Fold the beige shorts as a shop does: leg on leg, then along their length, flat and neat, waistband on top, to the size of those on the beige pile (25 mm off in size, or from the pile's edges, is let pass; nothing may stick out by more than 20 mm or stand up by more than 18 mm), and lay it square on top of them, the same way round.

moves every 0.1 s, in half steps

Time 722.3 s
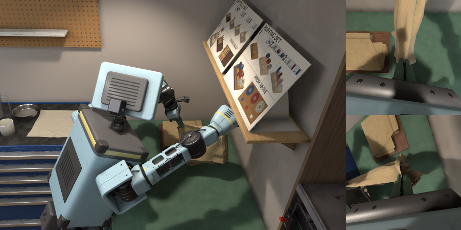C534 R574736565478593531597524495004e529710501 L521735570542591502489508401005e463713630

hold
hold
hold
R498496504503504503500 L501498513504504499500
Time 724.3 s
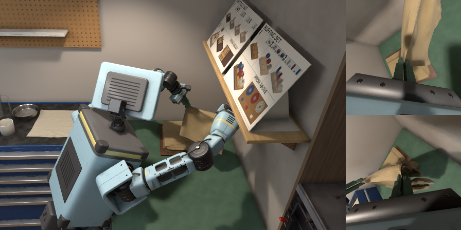C534 R573731581492574566577547457004e536710484 L531730614554583515448547429005e447718646

R497496530513524505500 L528494566524520500500
R498496531513526505500 L532496568527520500500
R501496531511526506500 L536494570527522500500
R501494534511526506500 L539494570528522501500
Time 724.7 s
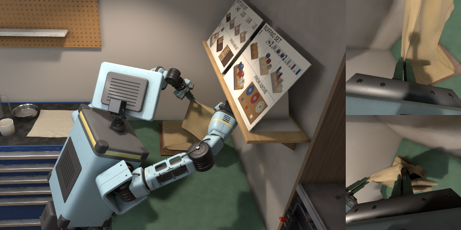C534 R573730589502568573566554448004e536710482 L538730629557579522437559449005e445718647

R500494535513526505500 L540496571528520501500
R501496537513524505500 L542496567528520501500
R503496536510524505500 L545496564527520503500e509494492
R503496536510522505500 L544496560527518503500
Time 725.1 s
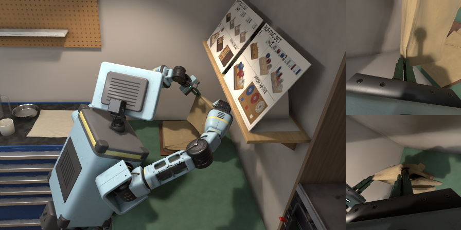C534 R573729597514562577553561441004e535708484 L548729644559575529430566471005e447718646

R503496536510522505500 L541496557527516503500
R501500534507518505500 L539498551522514504500
R501498531507516505500 L536498546520512504500
R501498528507514505500 L532498541518510502500
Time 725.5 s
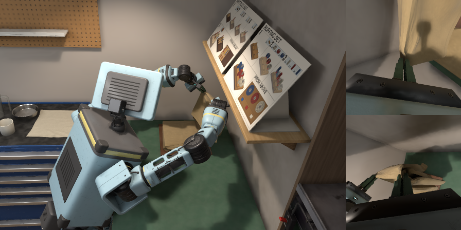C534 R574729604521559578543566439004e532706490 L556729655560572534426567490005e452718642

R503498527507512502500 L531498537517508501500
R502498526506512500500 L529498535514506501500
R503498524504512502500 L527498532514506501500
R502498523506510503500 L525498531514506501500
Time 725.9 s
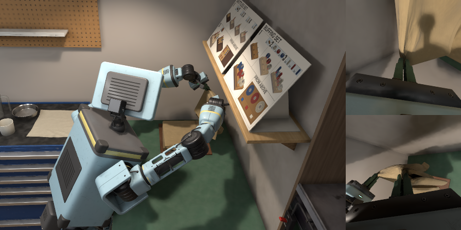C534 R574729610527556578537569438004e530705495 L562729663561569538425566501005e456718639

R502498523506508503500 L524500529513506502500
R505498520504508502500 L523500525511506503500
R503500519504508502500 L522498524510506502500
R502500517504508502500 L519498521508504500500
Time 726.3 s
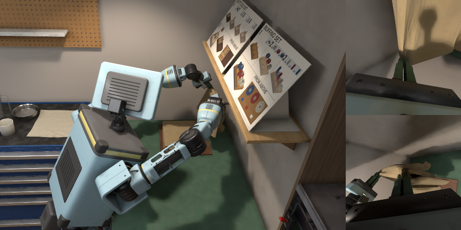C534 R575729614531554579532572438004e528706500 L567729668562567540424565509005e461718634

R501500516501506501500 L517498519508502500500
R504498513501506501500 L516500518508502500500
R504500513 L516500515507502499500
R504500510501504501500 L514500512506502500500
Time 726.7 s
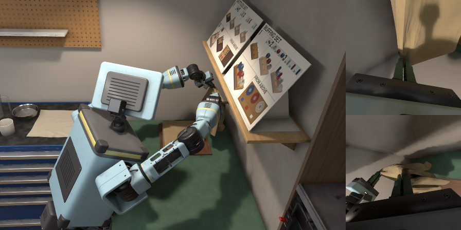C534 R576729617533553578530573438004e526707504 L570730671563565542424564513005e466718629

R504500510 L512498513
R502500509501502501500 L509498510504500499500
R503500506 L508500509504500499500
R501498504
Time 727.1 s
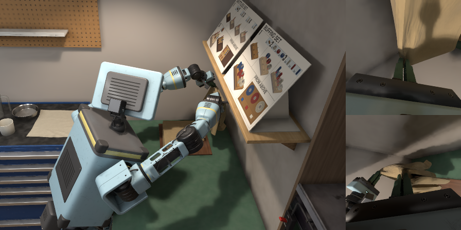C534 R576729619533553578528573438004e526708507 L573730674563564544424563516005e469717624

hold
hold
hold
hold
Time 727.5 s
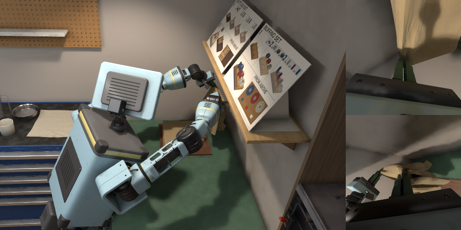C534 R576729620533553578528573438004e525708507 L573730674563564544424564516005e469717623

hold
hold
hold
hold
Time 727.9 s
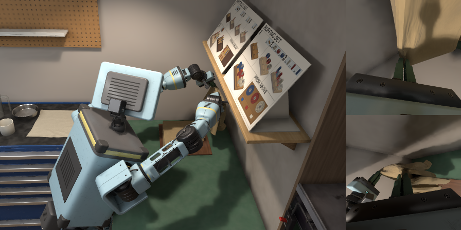C534 R576729620533553578528573438004e525708507 L573730674563564544424564516005e469717623

hold
hold
hold
hold
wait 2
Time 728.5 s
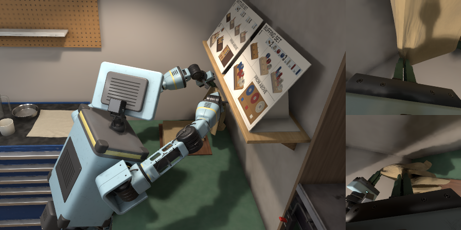C534 R576729620533553578528573438004e525708507 L573730674563564544424564516005e469717623

R501512501500502497500 L503510503501500499500
R504524502499502496500 L506522503
R506530503497500494500 L507532505501500499500
R506530503497500494500 L505530506503500497500
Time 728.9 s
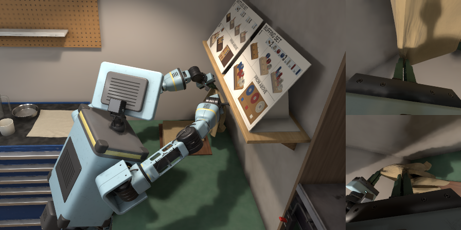C534 R577733620535553577530572437004e526709507 L574734674564563544425564516005e469720625

R503532503497500494500 L504530504
R501532504497500494500 L501532504500500497500
R503532503497500494500e498504507 L503532503
R503532503497498494500e498504507 L503534506501500499500
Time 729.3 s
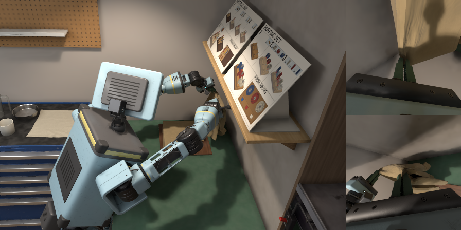C534 R578741621537553576533569436004e526711508 L574741676565562545426565517005e467725629

R501530501497498494500 L503532503
R499532501496498496500 L498532504
R496532501496496496500 L496532504e485512516
R493532501497496494500 L494532503e484510518
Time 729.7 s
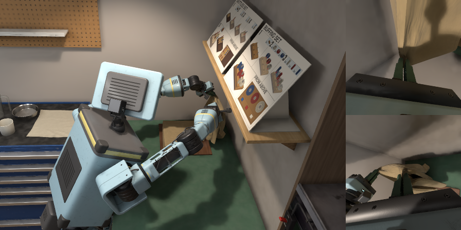C534 R578748622537553576537567435004e526713509 L574748676565561545426565517005e466728632

R492530500497498494500 L490532501
R489530499497496494500 L489530499
R486518499497496494500 L487518501
R482514498496494493500 L483514499
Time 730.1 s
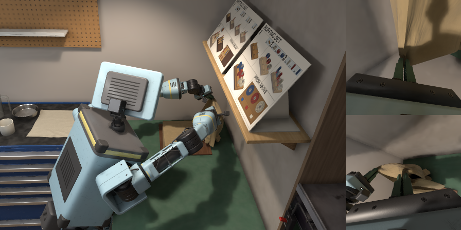C534 R575754622538553576542564435004e526712509 L572754676565562545426565517005e462731637

R473508497496492493500 L472510499
R463508495496492493500e496478493 L463508498499500501500
R456506496496490493500e496478490 L455506498497500503500
R452506495496490493500e496478490 L453506496
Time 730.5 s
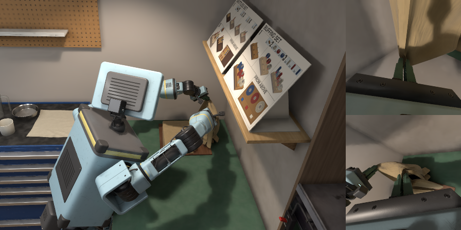C534 R568756621536553577550559437004e525708508 L565756676564563544425565516005e454732644

R454506494496490493500e498480489 L453506496500500503500
R455508495495488491500e504490486 L456508496498500504500
R458510495495488491500e508498488 L458508498
R461512495496490493500e511504488 L460510498498500504500
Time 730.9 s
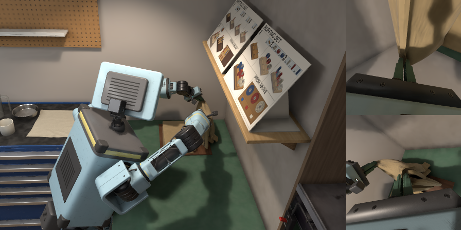C534 R558757620533553578558554439004e525705505 L555758675563564544424563516005e445733650

R460512498496490493500e511508488 L463512498
R462510497496488490500 L466510498
R465512497496488490500 L465512500500498503500
R468510497496490493500 L466510498501498504500
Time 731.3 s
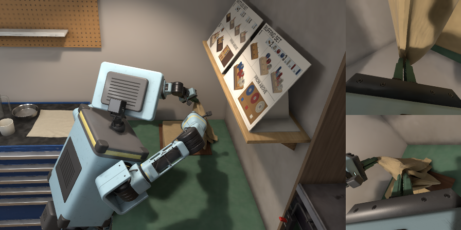C534 R550760620530553579567548443004e527706503 L547760675561566544423562515005e438734654

R469510496496492493500 L469510498
R472508496496492493500 L473510500
R485506498499494496500 L483506499
hold
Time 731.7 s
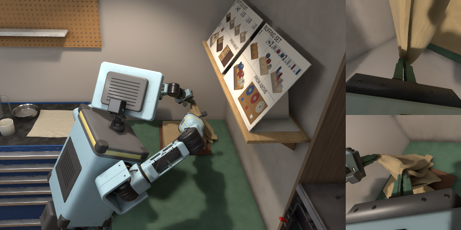C534 R545762620528553580572544446004e527707503 L541762674560566544422561515005e433735656

L501500499501500501500
R499498499
R499498499
hold
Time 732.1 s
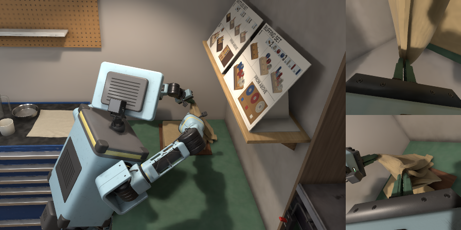C534 R545762620528553580572544446004e527707502 L542762674560566545422560516005e433735656

L500498500
hold
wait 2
R492504500499498499500 L492504500
R482508498499496496500 L483508499500498503500e483496505
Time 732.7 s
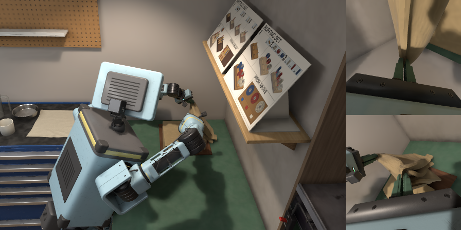C534 R544762620528553580573543446004e527707503 L540763674560567545422560516005e432735656

R476512497497494494500 L477512502e481498506
R476514497497492494500 L476514500501498504500e481502506
R470518497497492494500e501506501 L472518499e478504506
R468518497497492494500e503508503 L470518500501498504500
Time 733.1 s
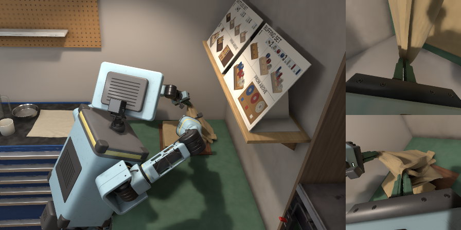C534 R538766619526553581577539450004e528708503 L535766674557568545420558515005e428735658

R468520497498492491500e503510503 L467520500
R468522497498490491500e504512502 L466522498503498503500
R465522497498490491500e504514504 L465522500503498503500
R465522497498492491500e503512506 L467522500501498504500
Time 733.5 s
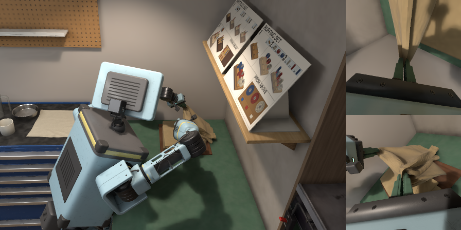C534 R532770619524553581582534454004e529711503 L528770673556569547418556515005e422736659

R465526497498492491500e503514506 L467526500503498506500
R466526496498490491500e504516504 L466528498
R466526496498490491500e503516506 L466528498503498503500
R468524497498492491500e501516507 L469524501503498503500
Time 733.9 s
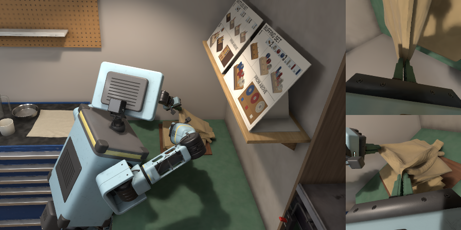C534 R524776618522552582587527460004e529715505 L520777673553570549416553514005e417738660

R470524497499494493500e503518506 L473524500501498504500
R473522497499494493500e503518506 L475522499501498504500
R476520497499494493500e501512504 L477520499503498503500
R478520496500494494500e500510506 L479518500
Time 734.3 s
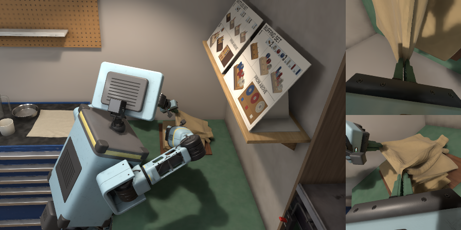C534 R518781618521551583590522463004e530719506 L515782673550570550415551514005e413740661

Re498502504 L487508501
L496502501501500501500
R500500497 L501500501
hold
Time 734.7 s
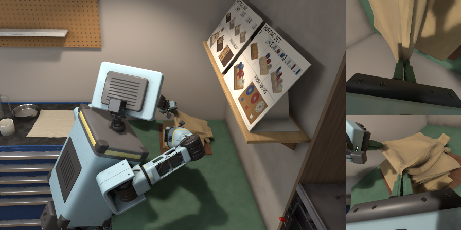C534 R517782618521551583591521464004e530719507 L514782673550571550415550514005e412740661

R500500497499500499500
hold
hold
hold
R496506498499498499500 L494504500
